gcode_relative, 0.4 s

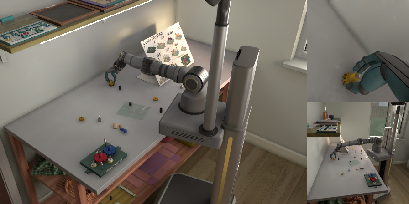R 663 -231 31, 0 0 -100, 99 -10 0, 29, tips 12 19 105, 20 60 105, 5 61 105. Base. Camera -271 1338 1110, 31 -76 -57, -92 -38 0

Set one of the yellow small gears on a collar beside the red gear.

G91 G1 X0.0 Y0.0 Z0.0 A0.0 B0.0 C0.0 S18.1
M100 (thumb) 0.8 6.6 0.0
M100 (index) 0.0 -5.3 0.0
M100 (middle) 0.0 -5.8 -0.2
